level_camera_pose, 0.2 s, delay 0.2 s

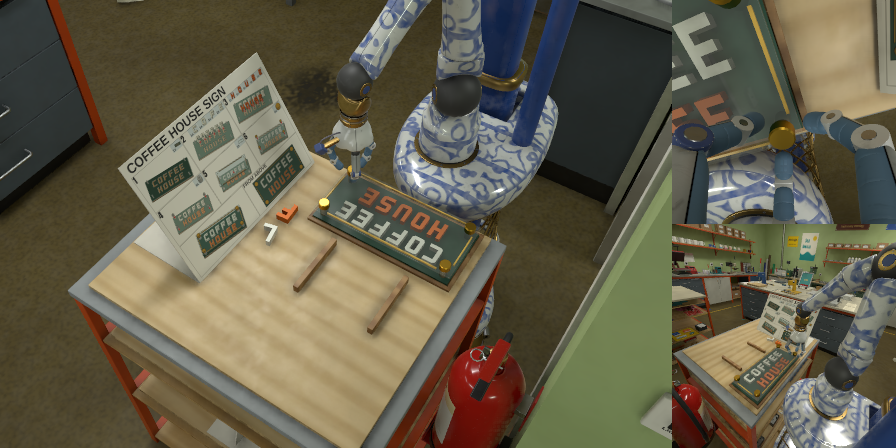R 47 1141 1063, 0 100 -2, -15 2 99, 40, tips 0 -28 147, 24 14 147, -24 14 147. Base. Camera 1209, 1 79 62, 100 -1 0
R512785516500600498485502599040t500500500i500500500m500500500 B500500500

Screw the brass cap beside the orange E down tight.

R512785516501600498465502594041i499500500
